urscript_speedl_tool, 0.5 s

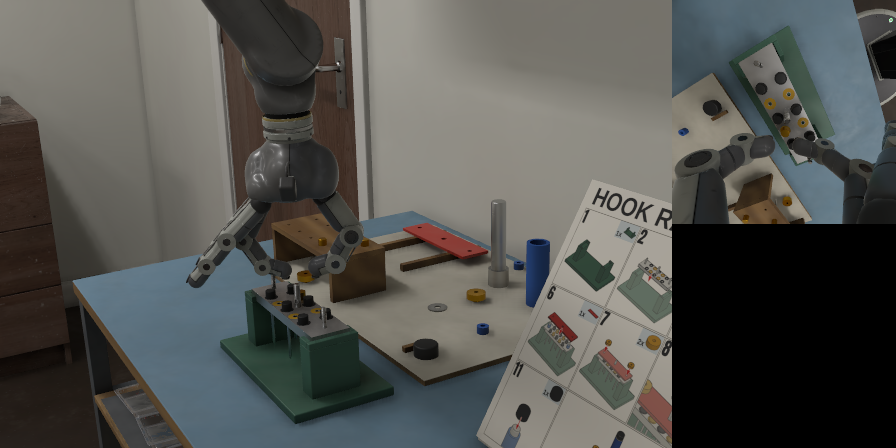R -66 422 1113, 2 100 0, -100 2 5, 20, tips 0 -23 158, 30 125 157, 0 20 160, -30 125 157. Base. Camera 540, -2 31 95, 100 5 0

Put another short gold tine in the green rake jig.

speedl(in_tool([-0.138, -0.005, -0.019, -0.01, -0.01, 0.32]), a=5)
rq_move(221)
set_thumb([0.000, 0.000, 0.000])
set_index([0.000, 0.000, 0.000])
set_middle([0.000, 0.000, 0.000])
set_ring([0.000, 0.000, 0.000])
set_base([0.000, 0.000, 0.000])
